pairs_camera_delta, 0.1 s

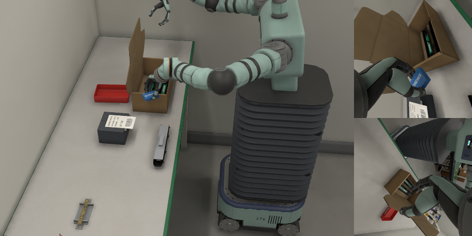R -100 -473 2138, -65 74 16, 74 66 -9, 51, tips 13 8 105, 18 72 106, 4 72 105. L -111 -102 1875, -30 83 47, 47 56 -69, 35, tips 13 -11 105, 18 -58 105, 4 -59 106. Base. Camera 1270, 0 -77 -64

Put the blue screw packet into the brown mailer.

R: position x=+1 y=+0 z=+0 rotation rx=+0.0 ry=+0.0 rz=-0.1 grip=+1 thumb thumb_x=+0 thumb_y=+0 thumb_z=+0 index index_x=+0 index_y=+0 index_z=+0 | L: position x=-1 y=-24 z=+29 rotation rx=+0.3 ry=+6.9 rz=+5.8 grip=-15 thumb thumb_x=+0 thumb_y=-13 thumb_z=-1 index index_x=-1 index_y=+7 index_z=-2 middle middle_x=+0 middle_y=+4 middle_z=-1 | base forward=+0 left=+0 turn_left=+0.0
